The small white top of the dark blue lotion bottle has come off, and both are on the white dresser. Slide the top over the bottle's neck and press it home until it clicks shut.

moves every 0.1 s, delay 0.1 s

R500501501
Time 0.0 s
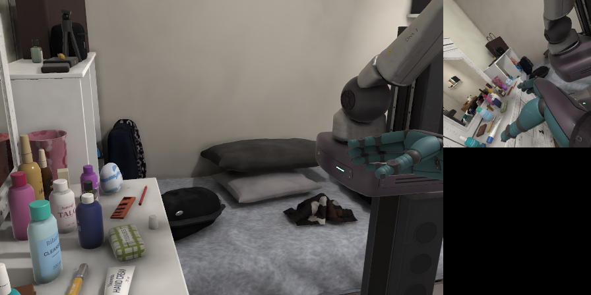C517 R555550397403525499498496600096t515488623i521606624m504606625r487607622l472604602e610482434

hold
Ri501500500r500489501l500498501
Ri502500500m501500500r500458494l502476507
Ri502500500m502500500r502437467l506446496
Rm502500500r503450448l507439468
Rl505462455
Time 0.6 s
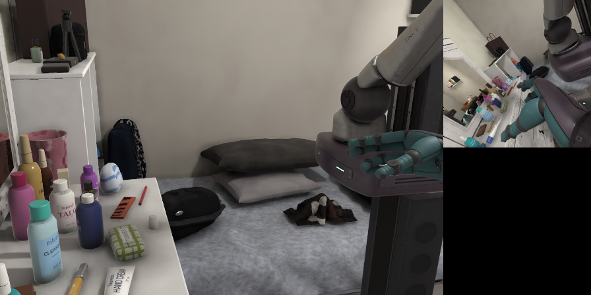C517 R555550397403525499498496600096t515488623i523605624m505606625r488549602l476562605e610483434

Rl501489465
Rl500501487
Rt500501500i500499500m500499500r500501495l500502494
R494501505501499499500t500512501i500485501m500488500
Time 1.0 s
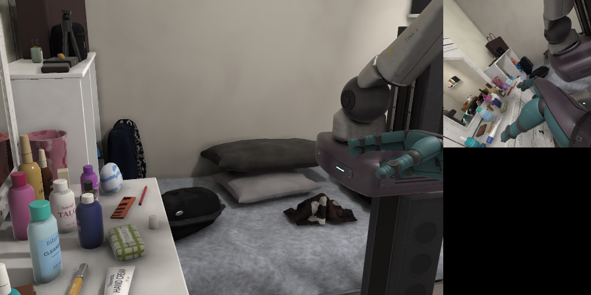C517 R555550397403525499498496600096t515488623i523605624m506606625r490539570l478538563e610483434

R486503511502497497500
R475504520503494494500t500514501i501487500m500488500e482481514
R465506527504491491500t500512500i501489500m500488500e472475520
R457508533505489489500t500513500i500488500m500488500e469472525
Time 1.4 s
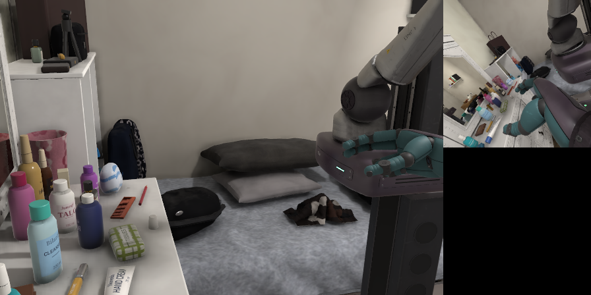C517 R550551401404529495493494600073t515502624i524589625m506592625r490540566l479539560e606478438

R452510536506488488500t500512500i500489500m500488500
R451511538507487488500t500505500i500495500m500490500
R450512539507487488500t500503500i500497500m500495500
R450513540507487488500t500503500m500497500
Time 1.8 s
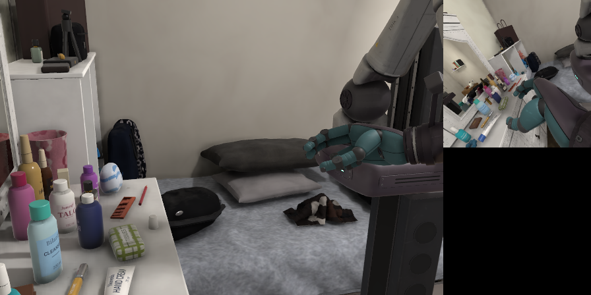C517 R535554412410542485478489597048t515514624i524577625m506578625r490540566l479539560e596469447

R449514540507487487500
R450514540507487487500t500503500i500497500m500497500r500500499l500500499
R450515540508487487500t501509499i499494500m500494499r500500497l500500498
R450515539508487488500t500501500i500501500m501500500r499500500l500499500
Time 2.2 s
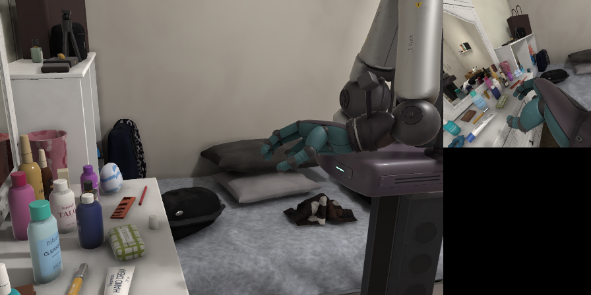C517 R518559425421556476462486591042t515518624i524575625m506575625r490540566l478540559e588463457

R449516539507488488500i500502500m500502500r500500501
R449517538507488488500
R450519538507487487500m500501500e485496513
R450520538507487488500e485499505
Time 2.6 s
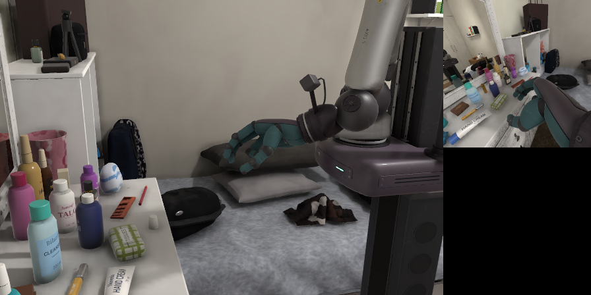C517 R502565437434569470447485584042t515519624i524575625m506576625r490540566l478539560e582461462

R450520538507487488500e482502498
R450522537507487488500
R449523536507487488500
R450526535507487488500
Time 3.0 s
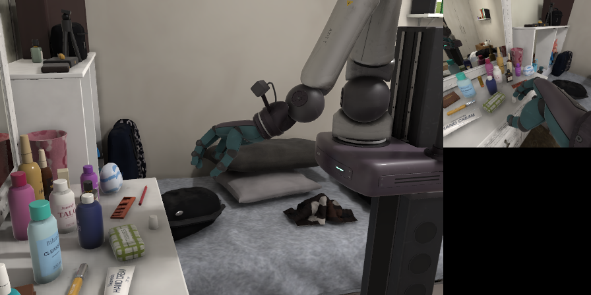C517 R486572449449580467433488573042t515518624i524575625m506576625r490540566l478539560e574463460

R450529534508487488500
R453532531507488488500
R458535527507489489500
R467533519505491491500e450514516
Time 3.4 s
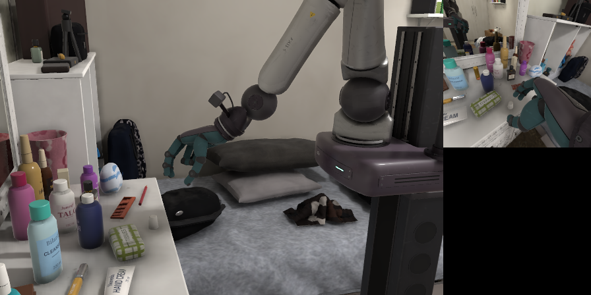C517 R471582459467589468421493561042t515518624i524575625m506576625r490540566l478539560e556468460

R477531510504492493500
R486522504503494495500
R494513501
hold
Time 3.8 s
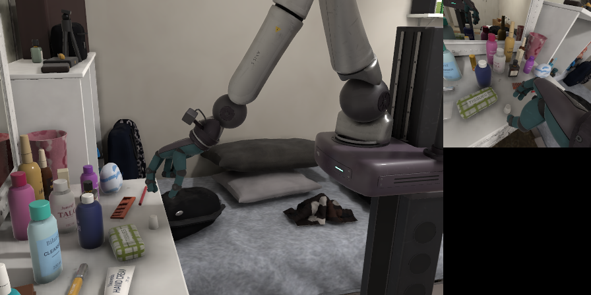C517 R464592463477593470416497554042t515518624i524575625m506576625r490540566l478539560e544472463

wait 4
R501501502
hold
hold
hold
R498509502
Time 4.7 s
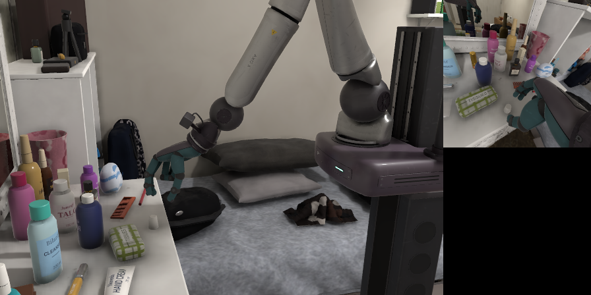C517 R463593463478593470415497553042t515518624i524575625m506576625r490540566l478539560e544472463

R495517503
R492527503
R490531502
R491532500
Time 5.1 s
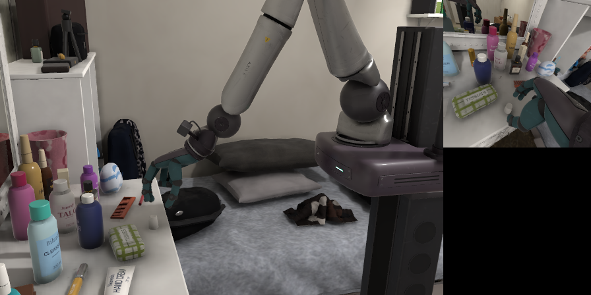C517 R461600463478593470415497553042t515518624i524575625m506576625r490540566l478539560e537476463

R493528499
R496522498
R498516498
hold
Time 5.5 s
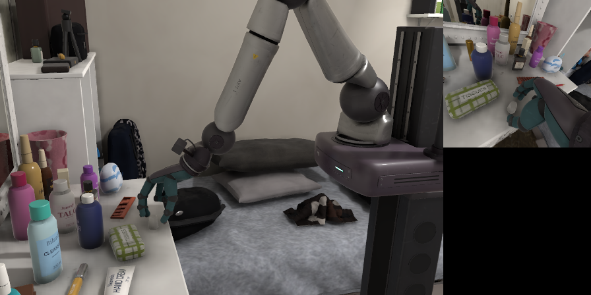C517 R459608462478593470415497553042t515518624i524575625m506576625r490540566l478539560e530482462

hold
hold
hold
Rt500512500i500488500m500488500
hold
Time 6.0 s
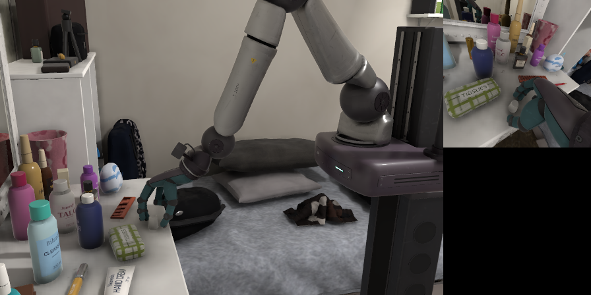C517 R459609462478593470415497553037t515521625i524573626m506573625r490540566l478539560e530483462

Rt500512500i500487500m500488500
Rt500511500i500494500m500492500
Rt500503500i500494500
Rt500501499i500497499m500499499
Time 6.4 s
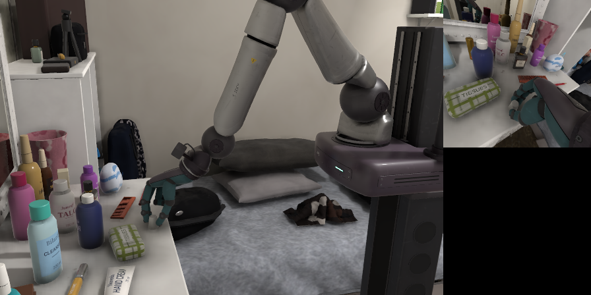C517 R459608462478593470415497553015t515532625i524562626m507561626r490540566l478539560e530483462

Rt501507497i499494498m500496498r500500499l501501499
Rt501516495i499493497m499494497r500500497l501501497
Rt502518494i498492497m499493497
Rt501514496i499494498m500495498r500500497l501500497
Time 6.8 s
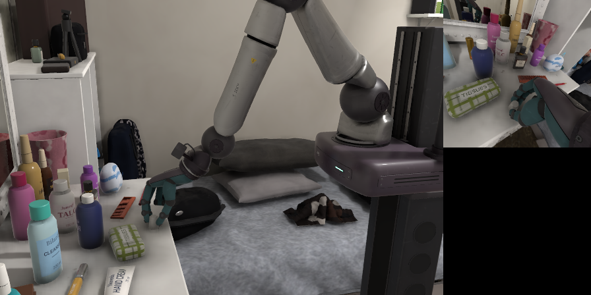C517 R459609462478593470415497553013t515532624i524560625m506560625r490540564l479539557e530483462

R500498501r500500497
R500493501i499493498r500500497l500500498
R500484501m499494497r500500497l500500498
R500475501t502514496r500500497l500500498
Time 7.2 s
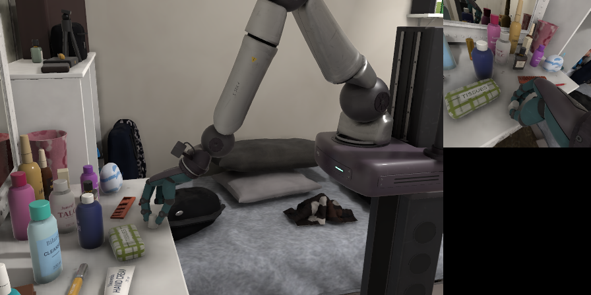C517 R459607462478593470415497553013t515532624i524560625m506560625r490540560l479539555e531482462

R499464500i498492497m499493497l500501498
R496455498501500500500r500501498l500501498
R492448496t502515495
R487444493r499501498l500501499
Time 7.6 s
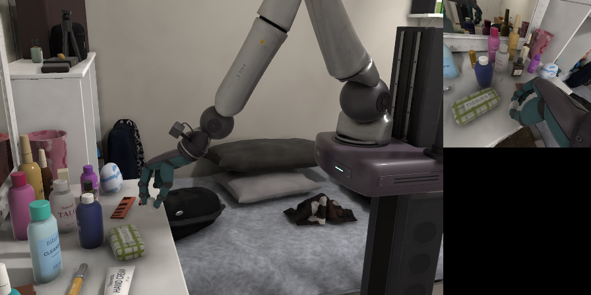C517 R457593462478593471415496553013t515532624i524560625m506560625r491541558l479540552e542474460

R479445489501500500500t502516495r499501499l500501499
R470450484i499491497
R462462480m500493497r500502499
R457476477501501501500
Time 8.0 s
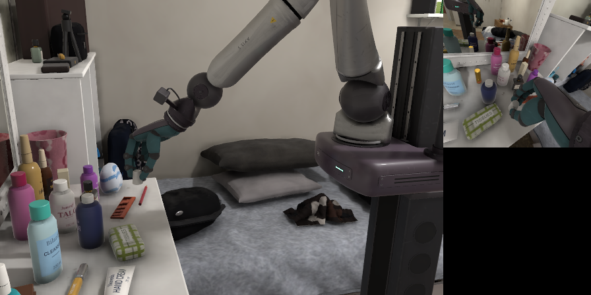C517 R448576457478593472415496553012t515533624i524560625m506560625r490542556l478541551e552474450

R458491478t502517494i498491497
R462501480501500500500m500492496
R470507485501500500500t502518494i498490497
R478508490
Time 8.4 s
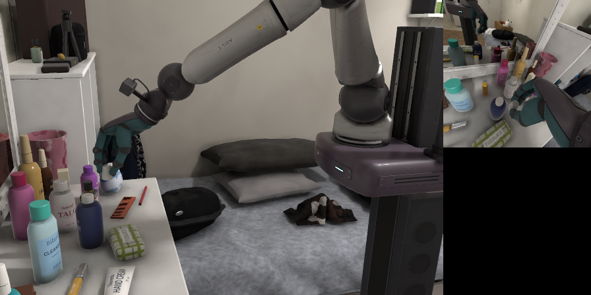C517 R435574450478594473416496554012t515533624i524560625m506560625r490543556l478541551e547484441

R487507495
R494504498
hold
hold
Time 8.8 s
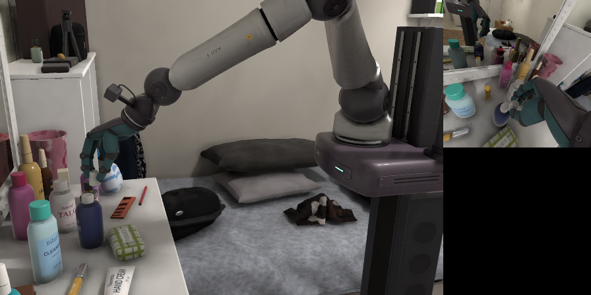C517 R431576448478594473416495554012t515533624i524560626m506560625r490543556l478541551e544487439

hold
R498502497
R494503492
R492505489
R493506490
R496508495
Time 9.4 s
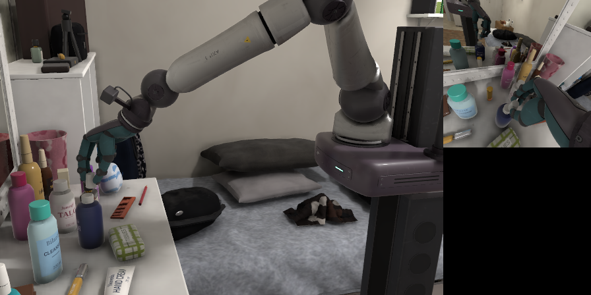C517 R429577445478594473416495554012t515533624i524560626m506560625r490543556l478541551e543490437

R499508498
R500508501
R500507501
R501507502
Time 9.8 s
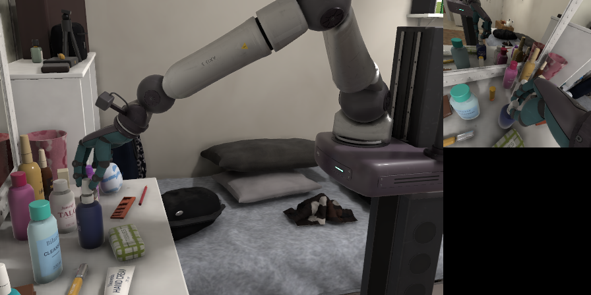C517 R428579444478594473416495554012t515533624i524560626m506560625r490543556l478541551e542492436

R501506501
R502508501
R501509501
hold
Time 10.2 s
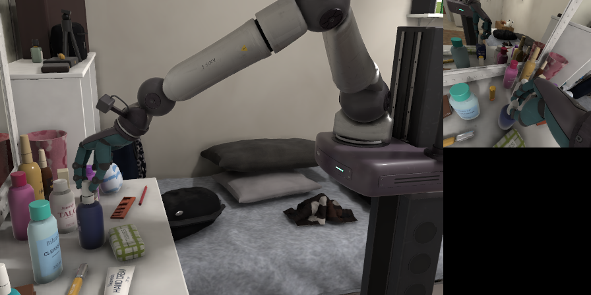C517 R428580444477593473416495554012t515533624i525560626m506560624r490543556l478541551e541492436

hold
R502510501t502521492i497488495m500491496
R502511501t503527489i496485494m499488495
R502512501i496484494
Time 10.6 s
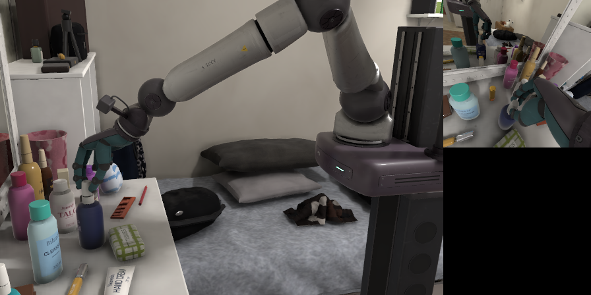C517 R428580444477593473416495554012t516533624i524560625m506560624r490543556l478541551e541492436

R502513501t503528489i497484494
Rt503528488i498485494m500487494
hold
hold
R501507501
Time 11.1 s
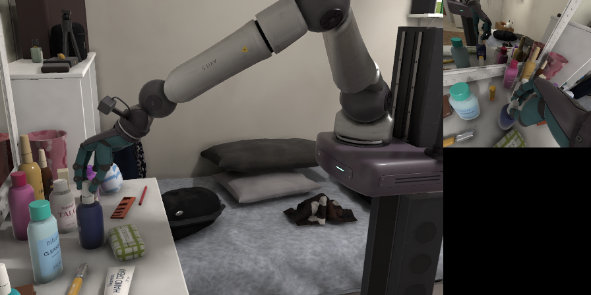C517 R429580444476593473416494554012t516533624i524560625m506560624r490543556l478541551e541492436

R500502501
R500499501
R500497501
R500497501
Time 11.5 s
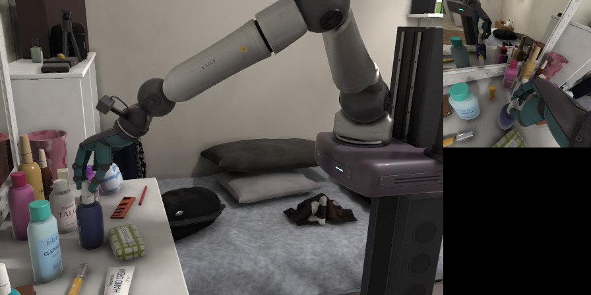C517 R428580444478594473416495554012t516534624i524560625m506560625r490543556l478541551e542492436

hold
hold
R501498502
hold
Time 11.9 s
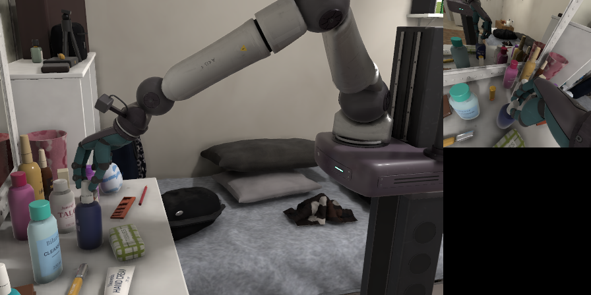C517 R428579444478594473416495554011t514534624i524560625m506560625r490543556l478541551e542492436

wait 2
R501500501
R501501501t505523491i497487495m500488494
R501502501t504520493i498489496m500490495
R501503501t504517494i498490497m500491496
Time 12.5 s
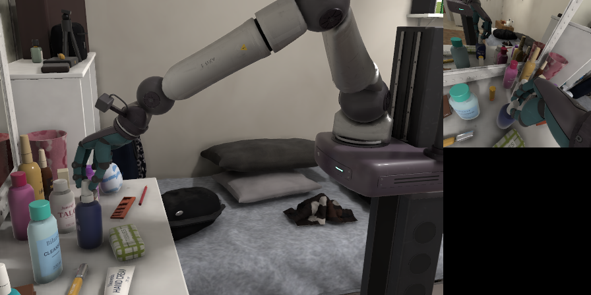C517 R428579444478594473416495554012t515534624i524561625m506560625r490543556l478541551e542492436

Rt503516495i498490497
Rt503515495i498491497m500492497
Rt503514496m500493497
Rt503514496i498492497
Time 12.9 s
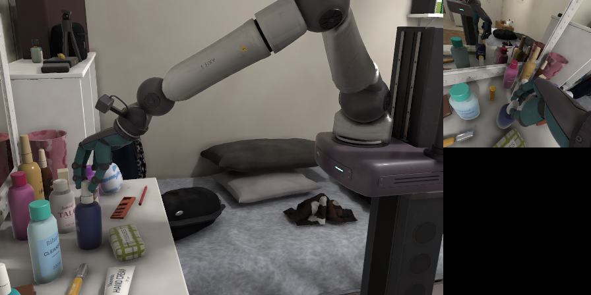C517 R428580444477594473416495554012t516533624i524561626m506560625r490543556l478541551e542492436

Rt502513496m500494497
Ri498492498
Rt501507498i499496499m500497499
Rt499500500i500499500m500499500
R501499501t500498500i500502500m500502500
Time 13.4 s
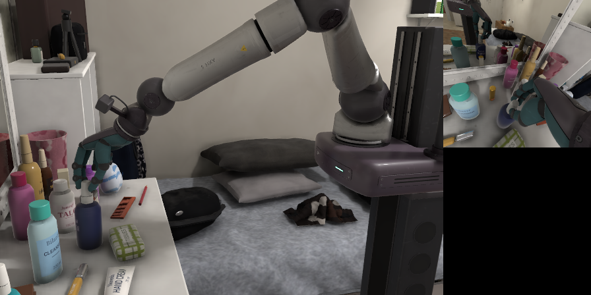C517 R428580444478594473416495554014t516531624i525561626m506560625r490543556l478541551e542492436

R501497502t500496500i500504500m500504500
R502492502t500490500i500511500m500511500r500499502l500499501
R503485502t499486500i499515499m500515500r500497503l500499504
R506478503t499490500i499510499m500511500r500498506l500499503
R509472504r500499504l501499505
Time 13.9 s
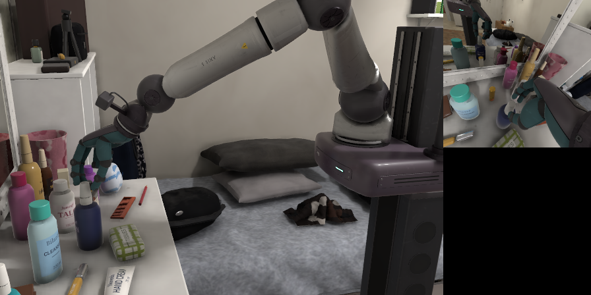C517 R429577444478594473416495554039t516520624i524574625m506573625r490541559l478540554e544490437

R513469505l501499504
R517468507r500500502l501499504
R519471506r500500502l500500502
R519476507r500500502l500500502
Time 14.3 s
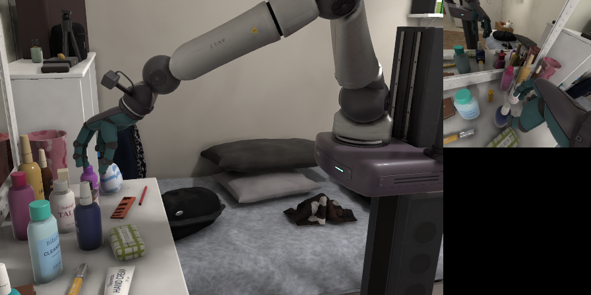C517 R433566446477594473416495554044t515517624i524576625m506576625r490540563l479539558e550484438

R515484506r500500502l500500501
Rr500500502
hold
Rr500500501
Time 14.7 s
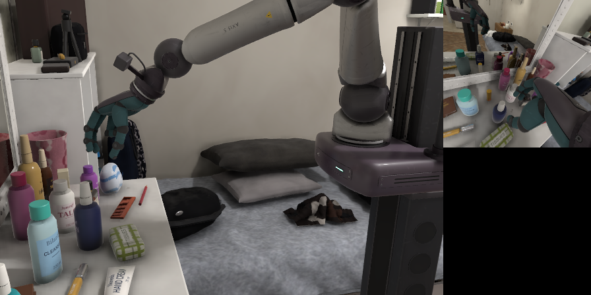C517 R437561447477594473416495554044t515517624i524576625m506576625r490540565l479539560e554481439

hold
hold
hold
hold
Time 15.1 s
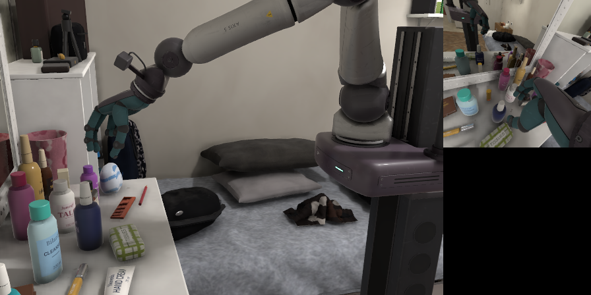C517 R437561447478594473416495554044t515517624i524576625m506576625r490540566l479539560e554481439

hold
hold
hold
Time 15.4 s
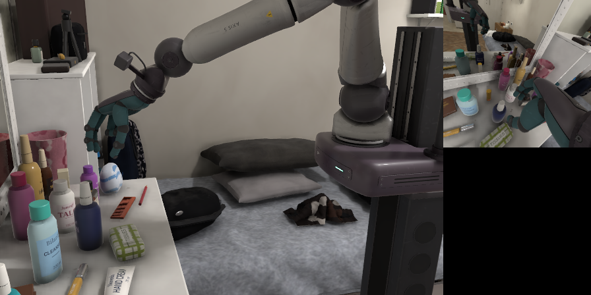C517 R437561447478594473416495554044t515517624i524576625m506576625r490540566l479539560e554481439

hold
hold
hold
hold
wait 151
done
